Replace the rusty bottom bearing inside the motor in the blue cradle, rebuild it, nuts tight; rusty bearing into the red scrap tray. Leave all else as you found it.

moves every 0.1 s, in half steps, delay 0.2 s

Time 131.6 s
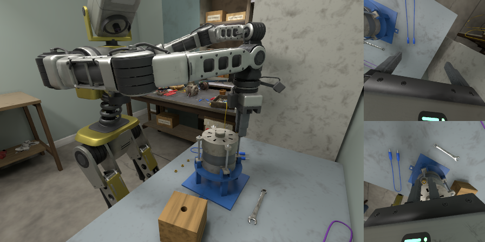C523 R542562373500600500506500400019e476512345 L562544425500600500544500590110e530489490

R500500500500616500500
R500500500500616500500
R500500500500616500500
R500500500500614500500
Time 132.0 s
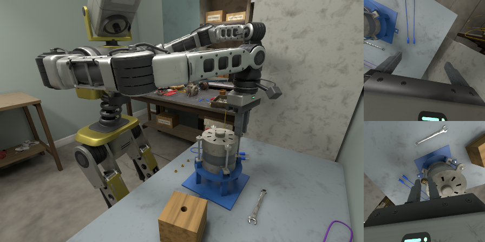C523 R542562373500600500420500440019e476512345 L562544425500600500544500590110e530489490

R500500500500606500481
R500500500500568500500
hold
R502500501500504500500
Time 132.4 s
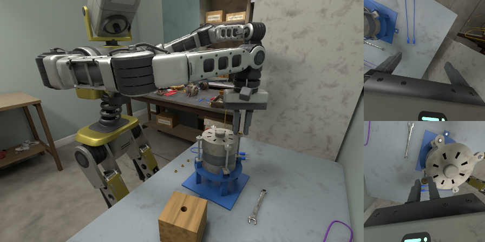C523 R542562373500600500402500519010e476512345 L562544425500600500544500590110e530489490

R502500501500492500500
R502500501500450500500
R502500501500408500500
R500500500500388500500
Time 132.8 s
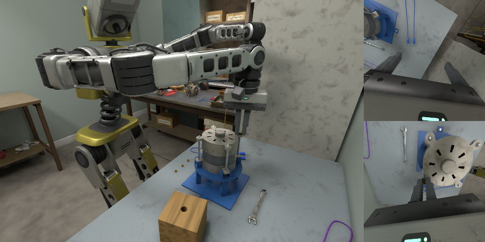C523 R542562373500600500404500528009e476512345 L562544425500600500544500590110e530489490

R500500500500384500500
R500500500500384500500
R500500500500386500500
R500500500500386500500
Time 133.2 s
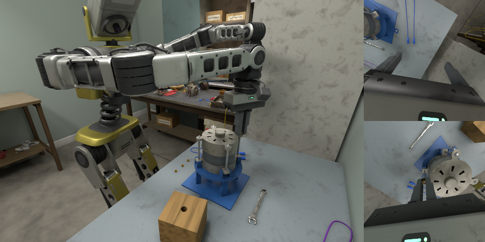C523 R542562373500600500412500453009e476512345 L562544425500600500544500590110e530489490

R500500500500384500500
R500500500500384500500
R500500500500384500500
R498500499500384500500
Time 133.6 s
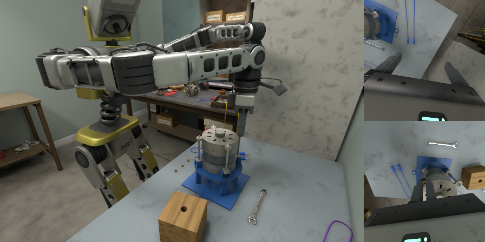C523 R543562373500600500479500402009e476512345 L562544425500600500544500590110e530489490

R498500499500384500500
R500500497500384500500
R500500497500384500500
R500500497500386500500
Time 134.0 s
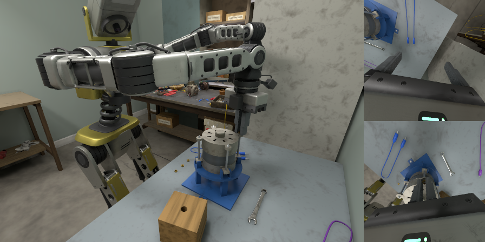C523 R543562373500600500552500415009e476512345 L562544425500600500544500590110e530489490

R500500497500386500500
R500500497500384500500
R500500497498384499500
R501500498498384499500
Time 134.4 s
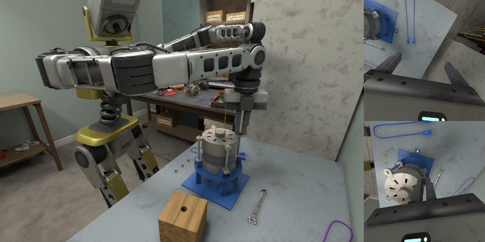C523 R542562373500600500599500485009e476512345 L562544425500600500544500590110e530489490

R503500497500384500500
R503500497500386500500
R503500497498386499500
R501500498498384499500
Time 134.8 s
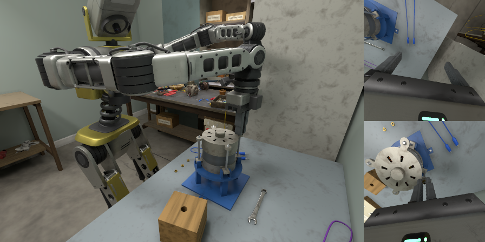C523 R542562373500600500567500574009e476512345 L562544425500600500544500590110e530489490

R501500498500392500500
R501500498500432500500
hold
hold
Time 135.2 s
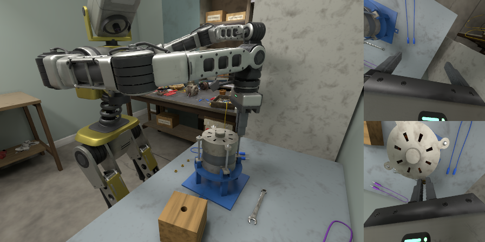C523 R542562373500600500489500599009e476511345 L562544425500600500544500590110e530489490

R503500500
hold
R503500500501500498510
hold
R500500500500508500500
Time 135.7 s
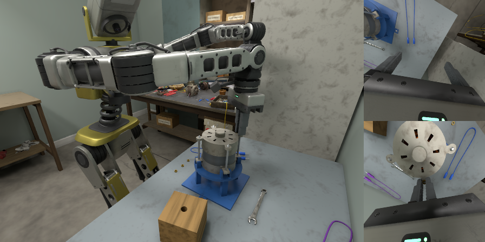C523 R542562373499600500478500598009e476511345 L562544425500600500544500590110e530489490

R499500502499550502500
R500500500500592500500
R500500500500612500500
R500500500500616500500
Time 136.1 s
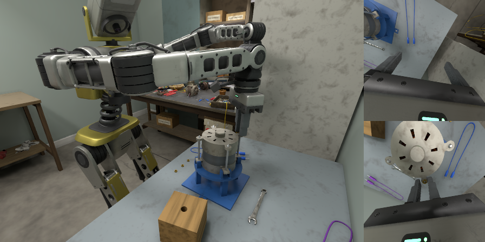C523 R542562373500600500493500600019e476511345 L562544425500600500544500590110e530489490

R500500500500616500500
R500500500500616500500
R500500500500616500500
R500500500500616500500
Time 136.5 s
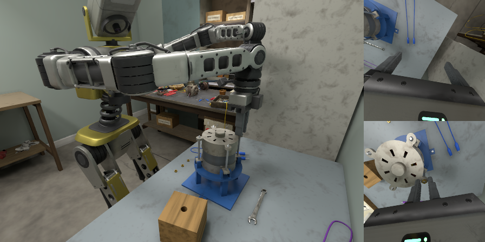C523 R543562373500600500563500578019e476511345 L562544425500600500544500590110e530489490

R500500500500614500500
R500500500500614500500
R500500500500616500500
R500500500500616500500
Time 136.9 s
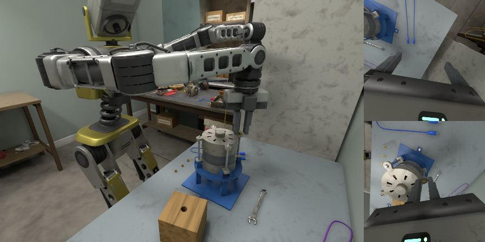C523 R543562373500600500600500491019e476511345 L562544425500600500544500590110e530489490

R500500500500616500500
R500500500500616500500
R500500500500616500500
R500500500500616500500
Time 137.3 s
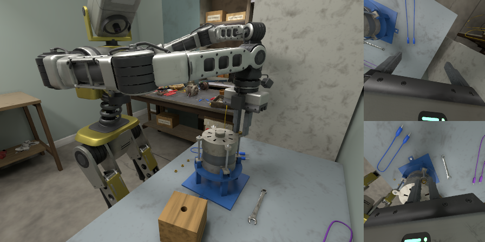C523 R543562373500600500557500418019e476511345 L562544425500600500544500590110e530489490

R500500500500616500500
R500500500500616500500
R500500500500616500500
R500500500500614500500
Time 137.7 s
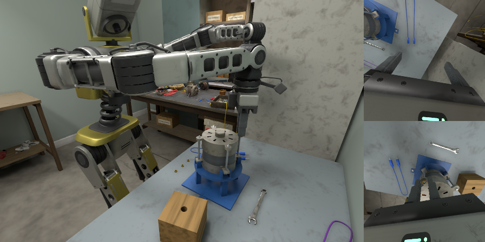C523 R543562373500600500474500404019e476511345 L562544425500600500544500590110e530489490

R500500500500614500500e503510500
R500500500500616500500
R500500500500616500500
R500500500500608500481
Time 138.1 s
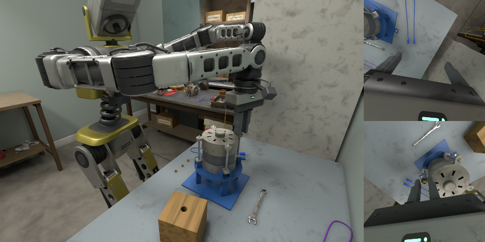C523 R543562373500600500409500458019e476512345 L562544425500600500544500590110e530488490

R500500500500568500500
R502500501500524500500
hold
R502500501500492500500
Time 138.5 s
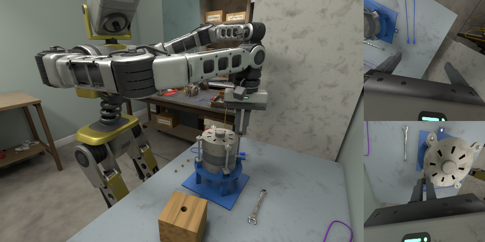C523 R542562373500600500404500529009e476513345 L562544425500600500544500590110e530488490

R502500501500450500500
R500500500500406500500
R500500500500388500500
R500500500500386500500
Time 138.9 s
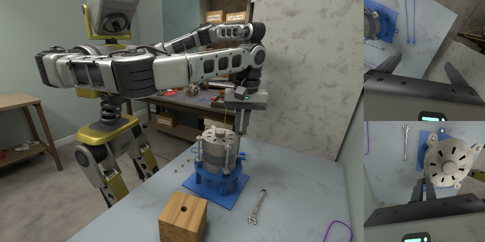C523 R542562373500600500401500515009e476513345 L562544425500600500544500590110e530488490

R500500500500384500500
R500500500500384500500
R500500500500384500500
R500500500500384500500
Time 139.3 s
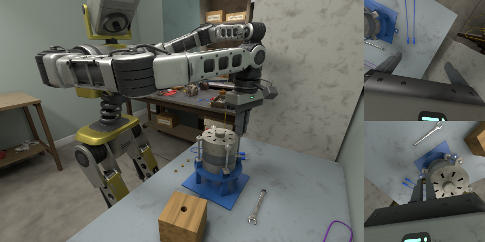C523 R543562373500600500424500435009e476512345 L562544425500600500544500590110e530488490

R500500500500384500500
R500500500500386500500
R498500499500386500500
R498500499500384500500
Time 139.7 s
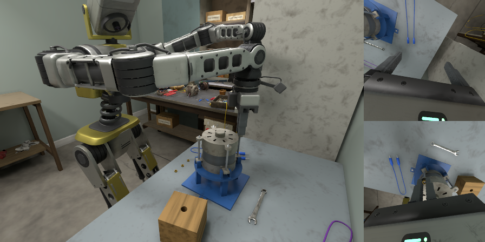C523 R543562373500600500501500400009e476512345 L562544425500600500544500590110e530488490

R500500497500384500500
R500500497500384500500
R500500497500384500500
R500500497500384500500
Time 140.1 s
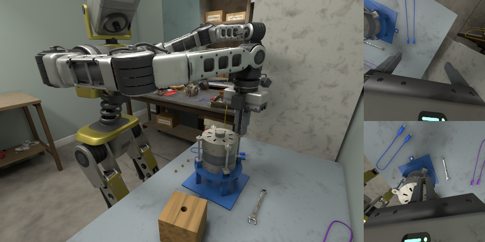C523 R543562373500600500570500428009e476512345 L562544425500600500544500590110e530488490

R500500497498386499500
R501500498498386499500
R501500498500384500500
R501500498500384500500
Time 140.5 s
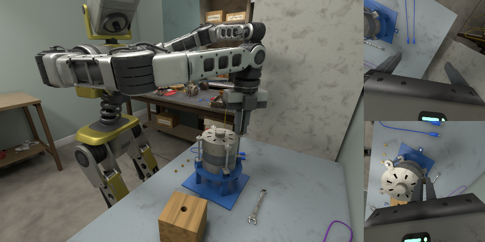C523 R542562373500600500598500518009e476511345 L562544425500600500544500590110e530488490

R503500497498384499500
R503500497498384499500
R501500498500384500500
R501500498500392500500
